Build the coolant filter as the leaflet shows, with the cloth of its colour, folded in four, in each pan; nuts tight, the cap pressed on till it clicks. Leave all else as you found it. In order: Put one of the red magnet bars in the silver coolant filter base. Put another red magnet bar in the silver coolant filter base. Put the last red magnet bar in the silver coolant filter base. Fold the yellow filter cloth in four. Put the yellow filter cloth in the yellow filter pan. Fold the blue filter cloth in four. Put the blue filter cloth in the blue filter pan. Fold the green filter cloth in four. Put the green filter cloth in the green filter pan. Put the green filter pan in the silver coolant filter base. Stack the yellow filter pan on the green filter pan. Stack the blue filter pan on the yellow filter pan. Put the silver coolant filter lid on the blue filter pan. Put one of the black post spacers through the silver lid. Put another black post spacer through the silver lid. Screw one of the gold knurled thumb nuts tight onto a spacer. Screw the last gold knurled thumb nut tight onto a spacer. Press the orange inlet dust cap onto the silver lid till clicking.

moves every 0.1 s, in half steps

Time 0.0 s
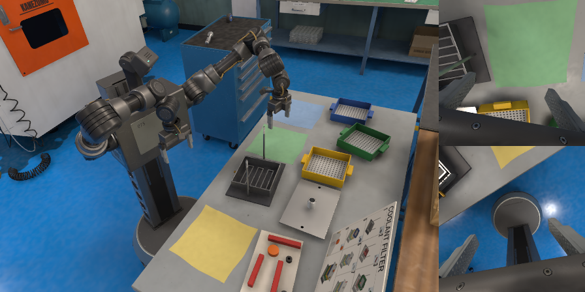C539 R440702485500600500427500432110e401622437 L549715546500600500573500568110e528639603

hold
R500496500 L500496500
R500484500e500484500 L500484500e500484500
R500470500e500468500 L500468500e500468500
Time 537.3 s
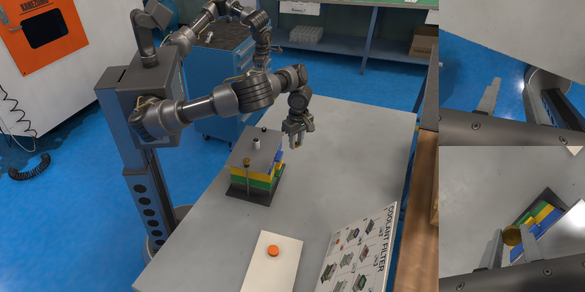C539 R555697481500600500414500449027e513610439 L536693615500600500464500407035e491607652

R488480594500462500500
R480484588500462500500
R473488580502462499500
R464492570502462499500
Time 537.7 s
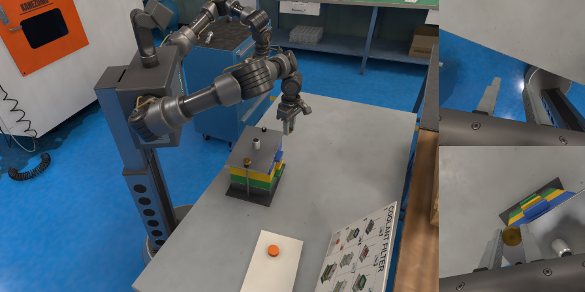C539 R552694499500600500431500428027e514607453 L536693615500600500464500407035e491607652

R457496562500462500500
R451500556500462500500
R448500555500462500500
R451498551501464502500
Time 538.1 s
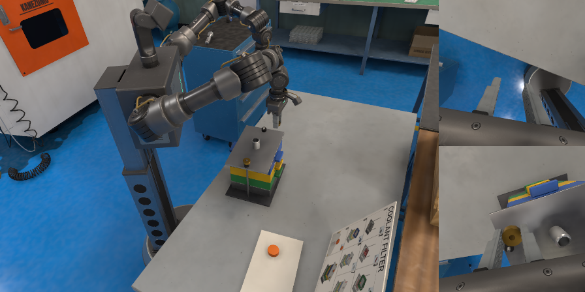C539 R540694513501600500457500410027e513605460 L536693615500600500464500407035e491607652

R453498551501464502500
R460500545500466500500
R465502534500470500500
R471504526501476502500
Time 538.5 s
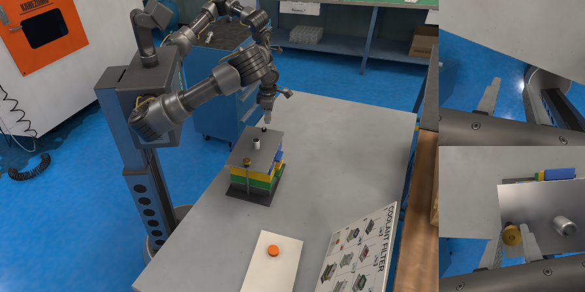C539 R532694522500600500478500402027e512603466 L536693615500600500464500407035e491607652

R477506520501480502500
R483508514500484500500
R490506507500488500500
R495504504
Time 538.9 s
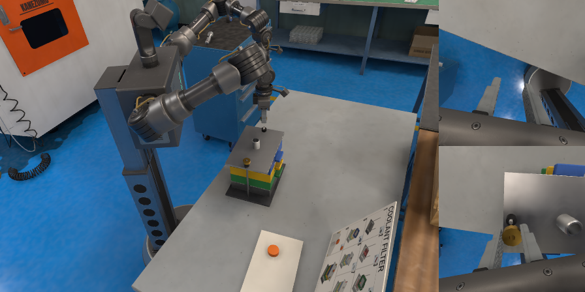C539 R529695524500600500489500401027e512603469 L536693615500600500464500407035e491607652

R498500501500498500500
hold
hold
R500510500
R503520501
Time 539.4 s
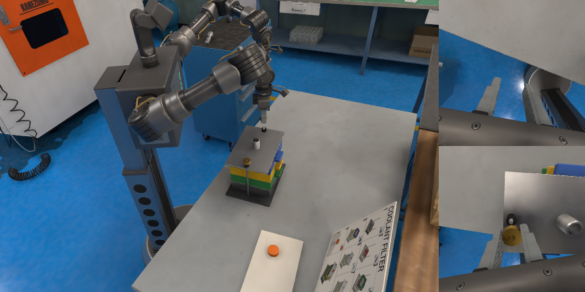C539 R529695524500600500489500401027e513604469 L536693615500600500464500407035e491607652

R503526501
R502524499
R500520500
R500516500
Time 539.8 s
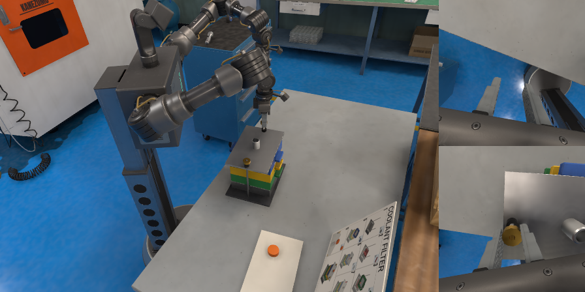C539 R530701525500600500489500401027e514607470 L536693615500600500464500407035e491607653

R500512500
R498510501
R498508501
R499508498
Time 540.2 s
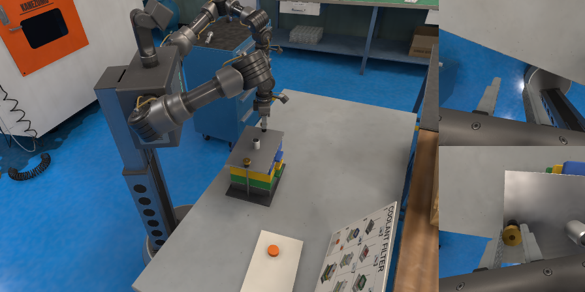C539 R530703525500600500489500401027e515609470 L536693615500600500464500407035e491607653

R499508498
R500506500
R500504500
hold
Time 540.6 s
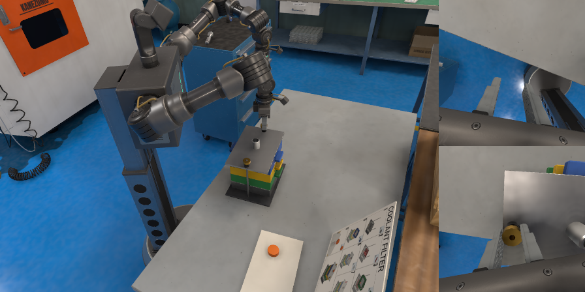C539 R530705525500600500489500401027e515610470 L536693615500600500464500407035e491607652

hold
hold
R500504500
R500508500
R498510501
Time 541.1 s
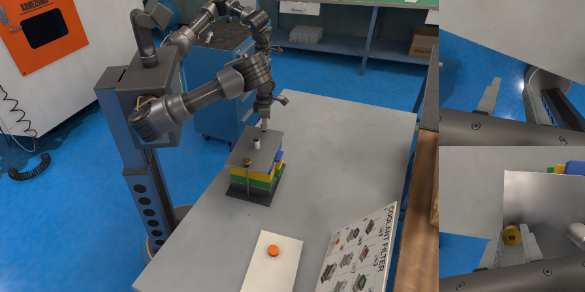C539 R530706525500600500489500401027e515610470 L536693615500600500464500407035e491607652

R498510501
hold
hold
R497506499500516500500
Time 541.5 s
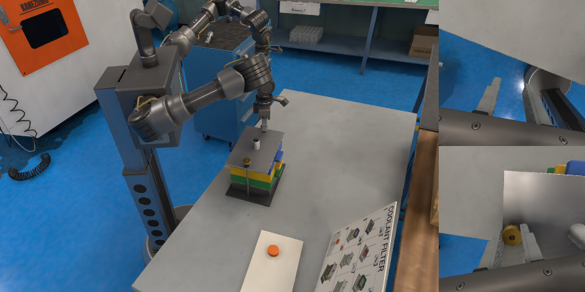C539 R530706525500600500489500401027e515611470 L536693615500600500464500407035e491607652

R497506499500532500500
R497506499501540502500
R499506498501540502500
R499506498500540500500
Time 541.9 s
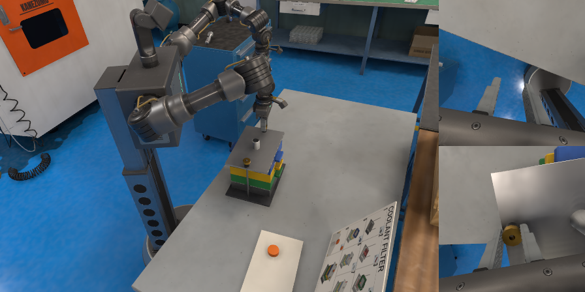C539 R530706525500600500465500406027e516612469 L536693615500600500464500407035e491607652

R499506498500540500500
R497506499500542500500
R497506499500542500500
R497506499500542500500e503506501
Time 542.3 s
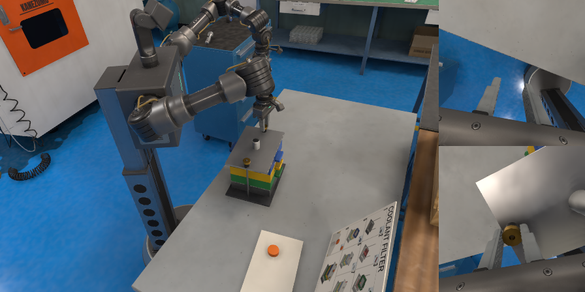C539 R530706524500600500440500420027e517614469 L536693615500600500464500407035e491607653

R498506501500542500500
R498506501500542500500
R498506501500542500500
R498506501500542500500
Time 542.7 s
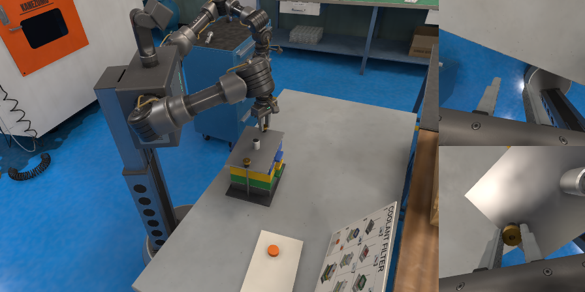C539 R530706524500600500422500438027e517615468 L536693615500600500464500407035e491607653

R498506501500542500500
R498506501500542500500e501504497
R498506501500542500500e497492503
R498504501500542500500
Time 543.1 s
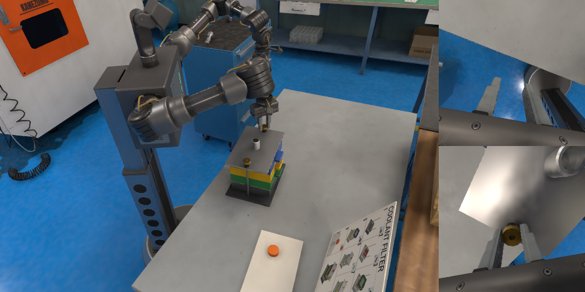C539 R530706524500600500406500466027e517615468 L536693615500600500464500407035e491607653

R498504501500540500500
R498504501500542500500
R498504501500542500500
R498504501500542500500
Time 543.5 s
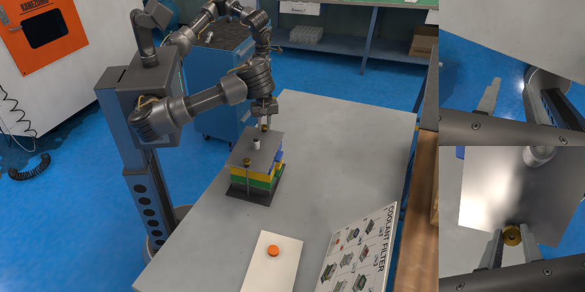C539 R529706524500600500400500494027e517616468 L536693615500600500464500407035e491607652

R498504501500542500500e502504499
R498504501500542500500e497490503
R498504501500540500500e497490503
R498504501500542500500
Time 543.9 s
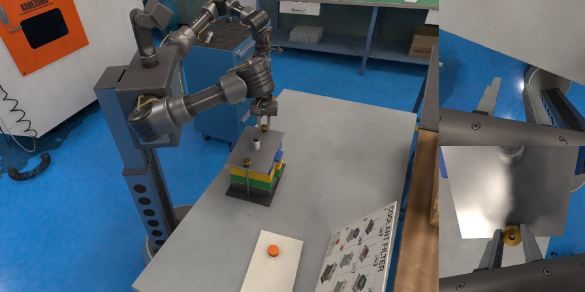C539 R529706524500600500403500523027e517615468 L536693615500600500464500407035e491607653

R498504501500542500500
R498504501500542500500
R498504501500542500500
R498504501500542500500e500500500
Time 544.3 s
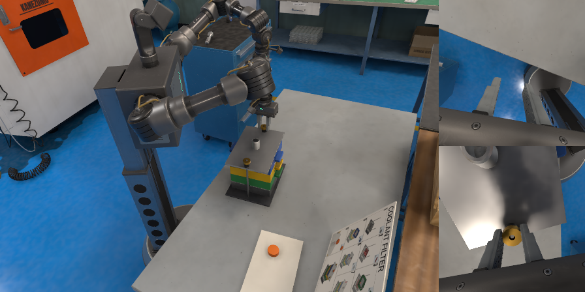C539 R529706524500600500413500550027e518617468 L536693615500600500464500407035e491607653

R498504501500542500500e495486504
R498504501500542500500
R498504501500542500500
R498504501500540500500
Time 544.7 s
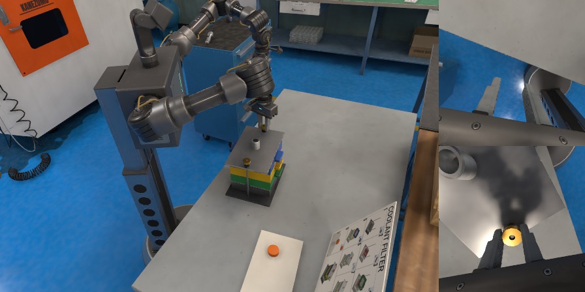C539 R529707524500600500431500573027e517615468 L536693615500600500464500407035e491607653

R498504501500542500500
R498504501500542500500
R498504501500542500500e502504499
R498504501500542500500e497490503
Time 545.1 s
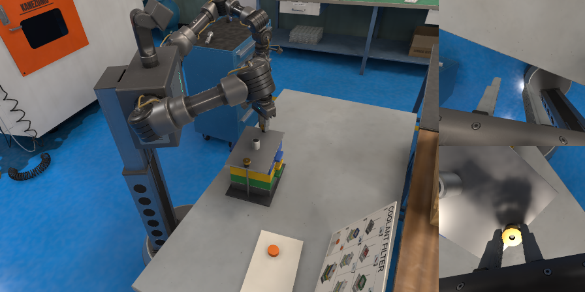C539 R529707524500600500451500587027e518617468 L536693615500600500464500407035e491607652

R498504501500542500500e496488506
R498504501500542500500
R498504501500538500500
R498504501500526500500
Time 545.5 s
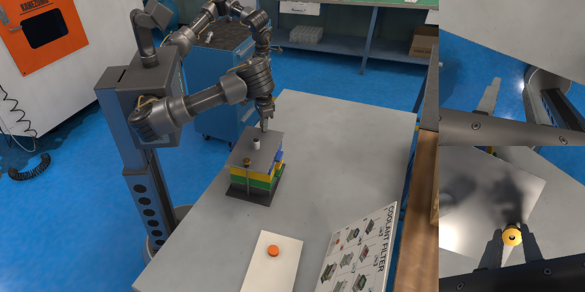C539 R529707525500600500481500598027e517615468 L536693615500600500464500407035e491607652

hold
hold
R498504501500518500500
R498504501500534500500
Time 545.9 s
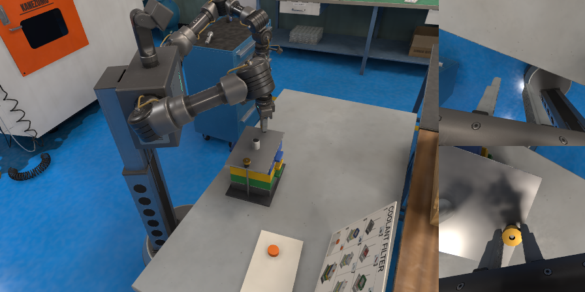C539 R529707525500600500490500599027e517616468 L536693615500600500464500407035e491607652

R498504501500540500500e502504499
R498504501500540500500e496488508
R498504501500542500500
R498504501500542500500
